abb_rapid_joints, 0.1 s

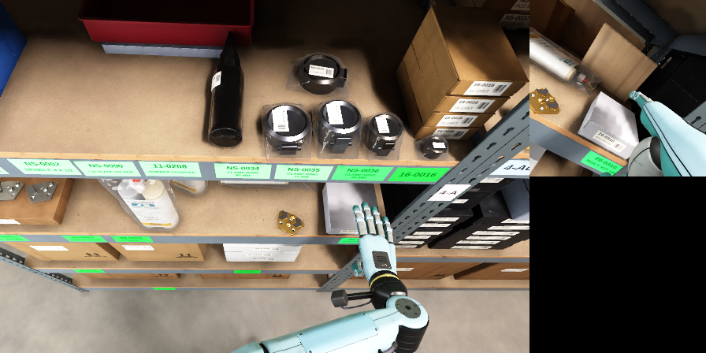R joints -7 21 -121 114 77 68 -88, 374 -530 992, 25 -22 -94, 61 -72 33, 96, tips 15 8 118, 27 143 97, 4 153 102, -17 145 98, -39 123 85. Torso joints 331. Camera 400 -189 1766, 30 -37 -88, -71 -70 5
MoveAbsJ [-7.2,21.2,-120.6,114.2,77.1,68.4,-88.1], vmax, fine, tool0;
g_MoveTo 96.0;
Set_thumb [15.2,8.0,118.1];
Set_index [26.5,143.4,96.7];
Set_middle [4.2,153.2,102.1];
Set_ring [-17.3,144.9,97.8];
Set_little [-38.5,123.0,84.9];
Set_torso [330.9];

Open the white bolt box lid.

MoveAbsJ [-6.8,20.9,-119.9,114.5,77.8,66.6,-90.5], vmax, fine, tool0;
Set_thumb [15.4,7.8,118.1];
Set_index [27.2,142.9,97.0];
Set_middle [4.1,153.2,102.2];
Set_ring [-17.2,144.9,97.9];
Set_little [-37.8,123.3,84.8];
